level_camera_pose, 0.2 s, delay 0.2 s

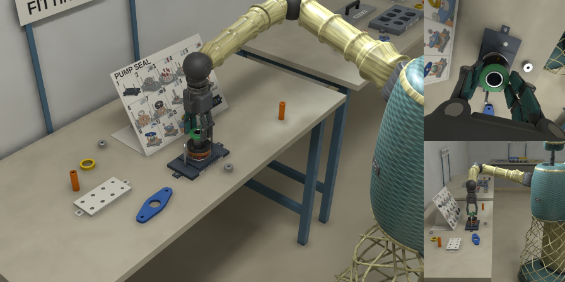R -44 990 1436, 0 100 0, 77 0 -64, 56. Base. Camera 1112, 0 58 81, 100 0 0
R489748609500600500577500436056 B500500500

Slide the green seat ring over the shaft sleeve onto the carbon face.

R489754609500600500577500436048
